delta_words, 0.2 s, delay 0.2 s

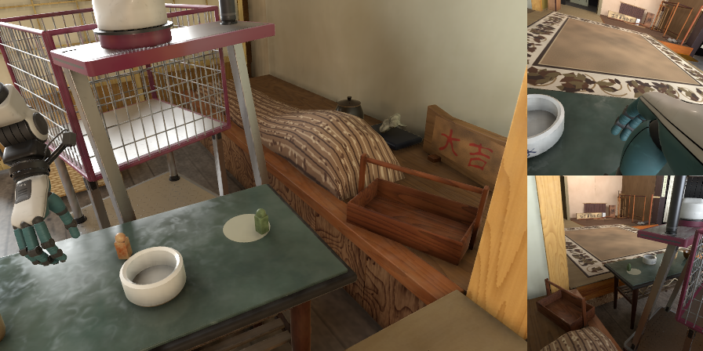R -401 442 579, 31 95 0, 1 0 -100, 55, tips 14 12 124, 21 82 126, 4 82 125, -12 83 122. Camera 1002, -3 48 88, 100 6 0

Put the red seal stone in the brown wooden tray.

R right 7 up 4 away 7 tipnear 2 ccw 10 tipleft 1t500500500i500500500m500500500r500500500
